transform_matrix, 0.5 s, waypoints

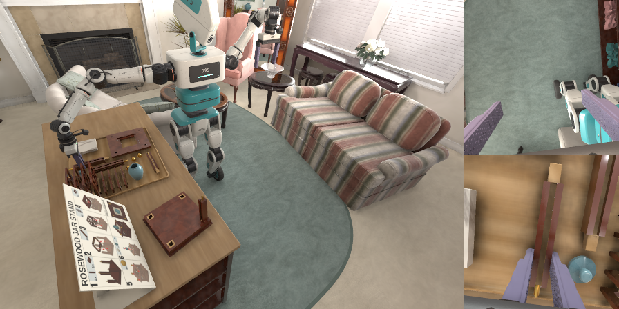R 127 -774 821, 0 0 -100, 100 -7 0, 25. L 298 324 1267, 0 0 -100, 0 -100 0, 128. Base. Camera 1264 -607 1716, -59 45 -67, 56 82 6
right matrix: 0.071 0.997 0.001 0.127 0.997 -0.071 -0.001 -0.774 -0.001 0.001 -1.000 0.821; gripper: 0.025
left matrix: 1.000 0.000 0.000 0.298 0.000 -1.000 0.000 0.324 0.000 0.000 -1.000 1.267; gripper: 0.128
base: 0.000 0.000 0.000

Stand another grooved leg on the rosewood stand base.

right matrix: 0.071 0.997 0.000 0.128 0.997 -0.071 -0.002 -0.774 -0.002 0.000 -1.000 1.018; gripper: 0.000
